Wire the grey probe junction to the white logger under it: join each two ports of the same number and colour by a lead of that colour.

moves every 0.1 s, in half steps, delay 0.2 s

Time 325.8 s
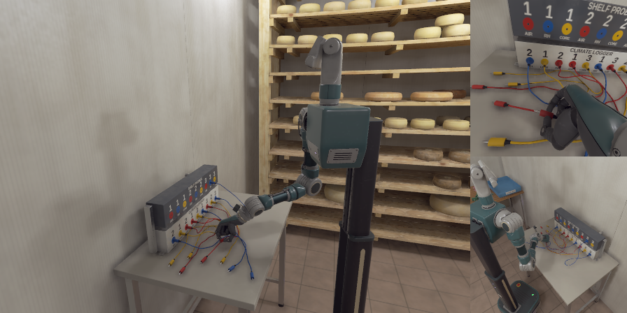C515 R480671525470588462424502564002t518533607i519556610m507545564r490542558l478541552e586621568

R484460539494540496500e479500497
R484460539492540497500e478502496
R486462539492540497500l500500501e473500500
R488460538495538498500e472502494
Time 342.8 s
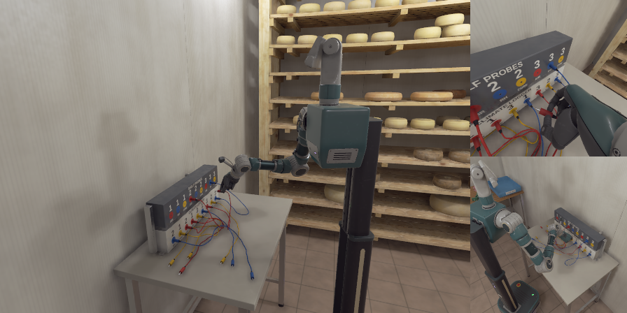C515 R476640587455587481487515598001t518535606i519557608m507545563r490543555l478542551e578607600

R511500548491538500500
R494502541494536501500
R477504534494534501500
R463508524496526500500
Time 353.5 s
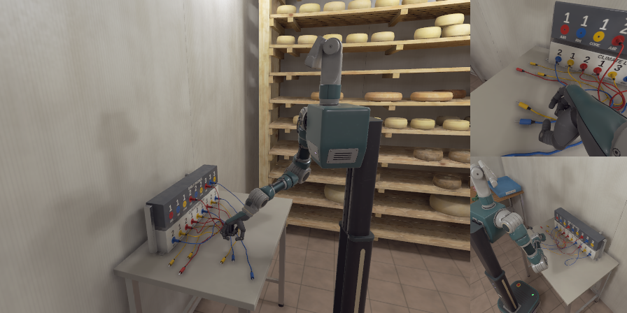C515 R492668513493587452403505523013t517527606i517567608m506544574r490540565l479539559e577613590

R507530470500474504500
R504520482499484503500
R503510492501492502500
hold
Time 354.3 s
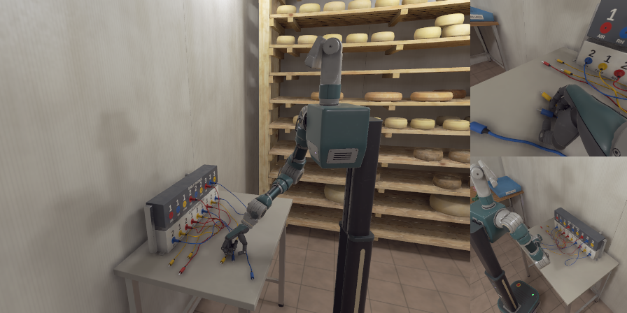C515 R494677502502588453400500497013t517527606i517567608m506544574r490540565l479539559e569613589

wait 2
R497502499
R493504499
R490510498
R492516497
R496518497
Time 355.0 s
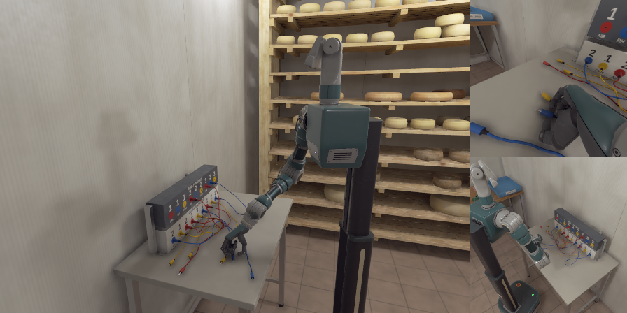C515 R494677502502588453400500497013t517527606i517567608m506544574r490540565l479539559e569613588

R499516498
R502512499
Rt500503500i500498501
R504506498t500505500i500496501
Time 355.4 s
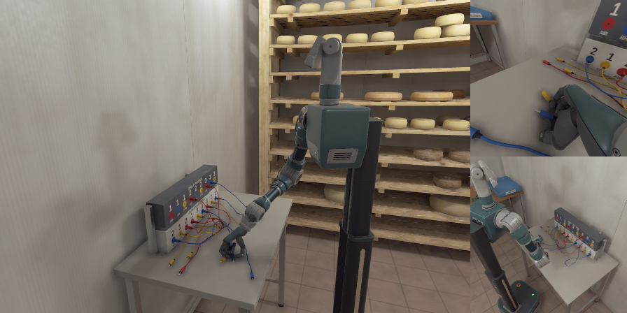C515 R492680502501588453400500497013t517527606i518566607m506544574r490540565l479539559e568614587

R504504498
R505502497t500503500i500496501
Rt500502500i500495500
Rt500502500i500495500
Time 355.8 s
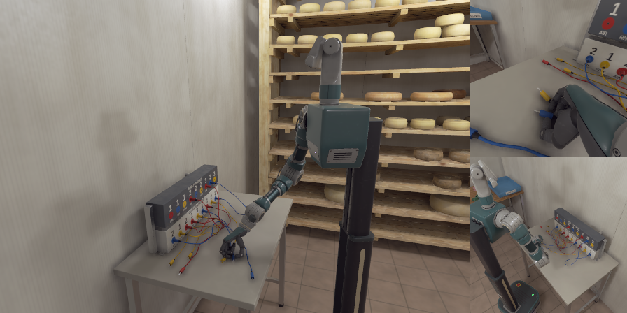C515 R492680502501588453400499497007t517531606i518563608m506544574r490540565l479539559e568614587

Rt500502500i501495500
Rt500503500i501495500
Rt500500499i500498499
Rt501503498i501495497m500500499r500500499l500500499
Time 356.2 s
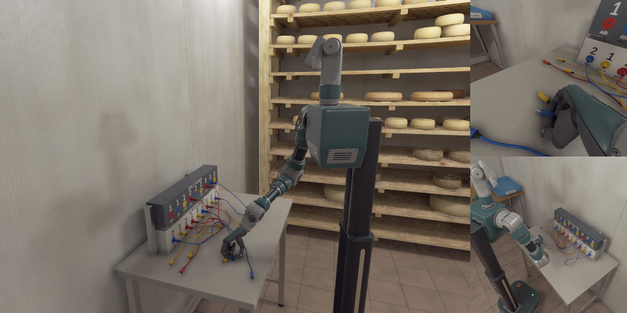C515 R492680502501588453400500497003t517533607i518559608m506543574r490540565l479539559e568614587

Rt501507496i501492495m500500497r500500497l500500497
Ri501493496l501500497
Rt501507497i501493496m500500497r500500497
R502502499t501507497i502492496m500500497r500500497l501501498
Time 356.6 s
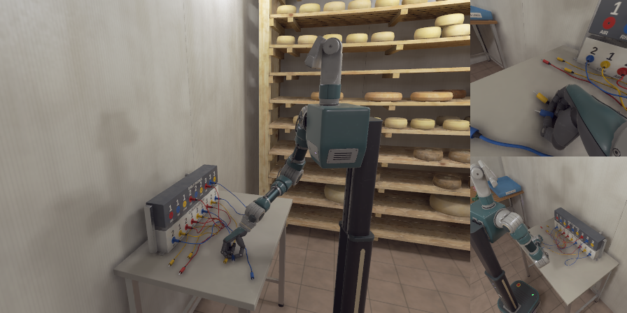C515 R492680502502588453400500497002t517534606i519557608m506543573r490540565l479540559e568614587

Rm500500497l500500498
Rm500500497r500500497l500500498
R503502496m500500497r500500497l500500498
hold
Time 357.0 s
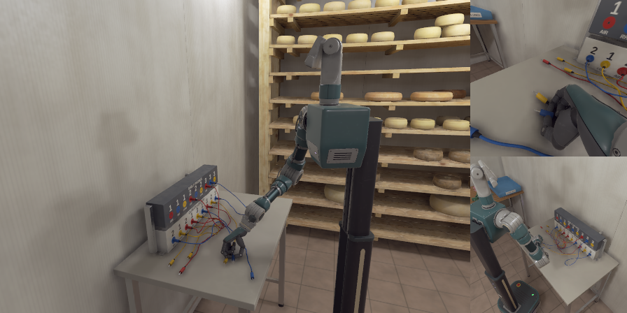C515 R492681502502588453400500497001t518534606i519557607m506544569r491540561l479540555e568614587

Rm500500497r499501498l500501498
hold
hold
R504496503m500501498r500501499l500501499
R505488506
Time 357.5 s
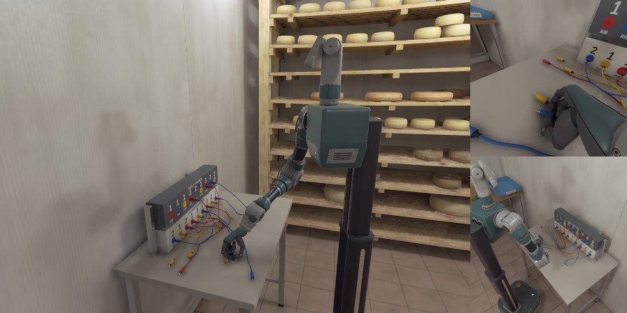C515 R492681502502588453400500497001t518534606i520557607m506544564r490541557l479541552e568614587

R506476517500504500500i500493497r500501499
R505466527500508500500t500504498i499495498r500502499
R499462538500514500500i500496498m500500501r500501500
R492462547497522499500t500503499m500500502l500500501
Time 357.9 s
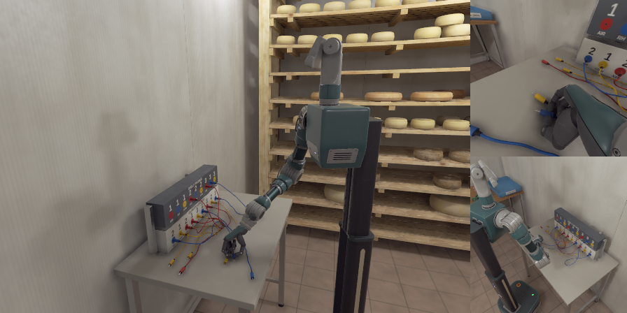C515 R493678504501588453400500498001t518534606i520557608m506545563r490542556l478542551e569613589

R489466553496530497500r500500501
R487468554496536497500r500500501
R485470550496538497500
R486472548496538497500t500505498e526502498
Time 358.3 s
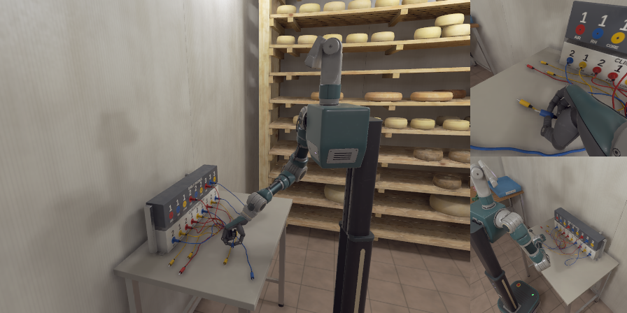C515 R491671514495587452401502513002t518534606i519557608m506545564r490542557l478542552e575611593

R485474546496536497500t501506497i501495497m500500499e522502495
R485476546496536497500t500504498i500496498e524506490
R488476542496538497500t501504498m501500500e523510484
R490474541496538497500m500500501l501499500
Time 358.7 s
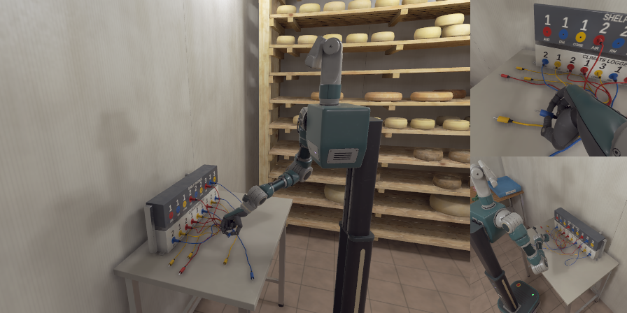C515 R487665525484586452408505539002t517534606i519557608m506545564r490542557l478542552e581612593

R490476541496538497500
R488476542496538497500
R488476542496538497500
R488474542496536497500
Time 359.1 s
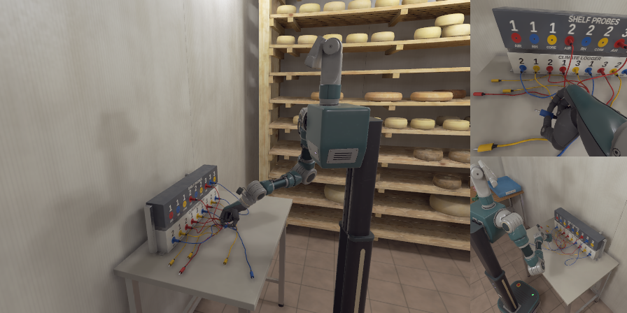C515 R484660535473585455422509562002t518534606i518557608m506545564r490542557l478541552e585614589

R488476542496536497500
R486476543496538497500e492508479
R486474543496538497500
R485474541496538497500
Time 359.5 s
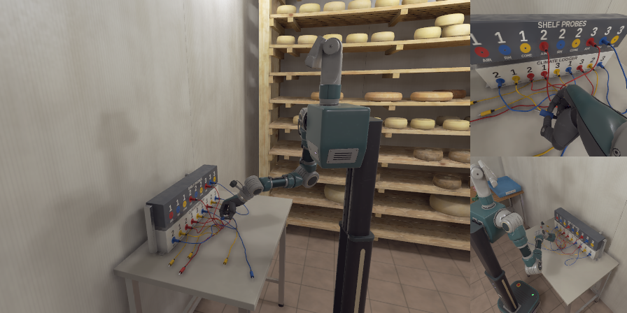C515 R481655544464585461442513580002t518534606i518557608m506545565r490542557l479541552e586617583

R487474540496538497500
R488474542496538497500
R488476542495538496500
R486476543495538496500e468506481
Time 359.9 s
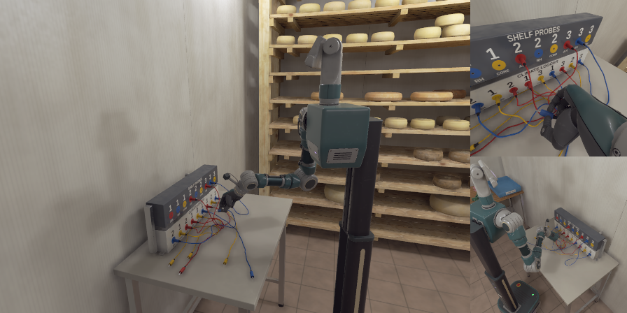C515 R477650554456584469467516593002t518534606i518557608m506545565r490542557l479541552e583619578

R488474542496536497500
R486474543496536497500
R484478539496538497500
R481480537496538497500
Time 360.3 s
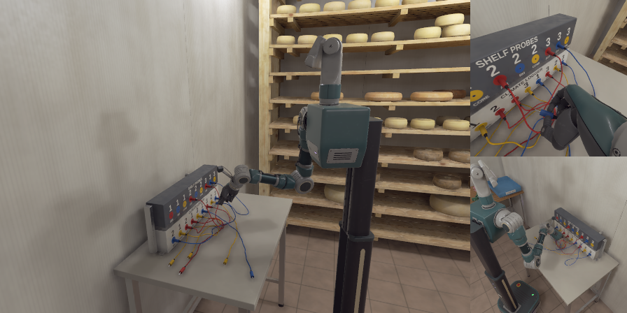C515 R474646562452585478490520597002t518534606i518557608m506545565r490542557l479541552e577620573

R472488532496536497500e443496480
R463496528496532497500e436490494
R456504520498522496500e440488501
R458506515499514498500e448486508
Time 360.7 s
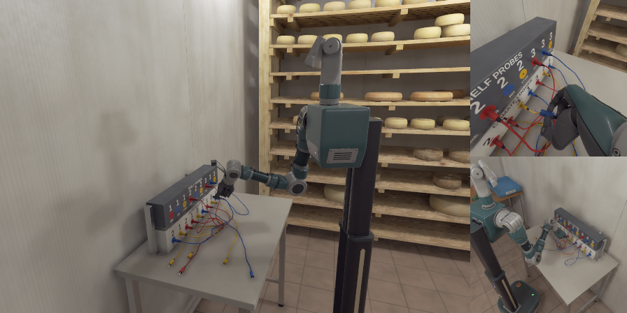C515 R469641572449585490520523595002t518534606i518557608m506545565r490542557l479541552e567620568

R471504508e466488508
R483500506e481492507
R494500501
R497498499
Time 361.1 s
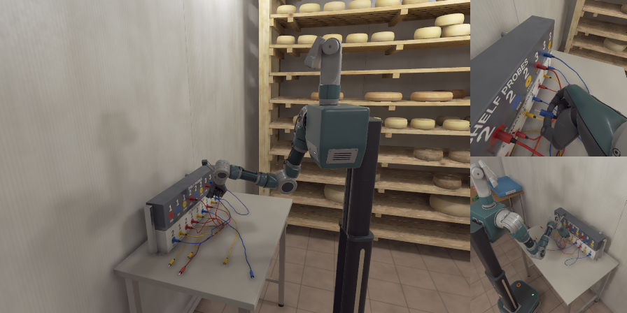C515 R461643576449586495531524592002t518534606i518557608m506545565r490542557l479541552e557618568

hold
hold
hold
hold
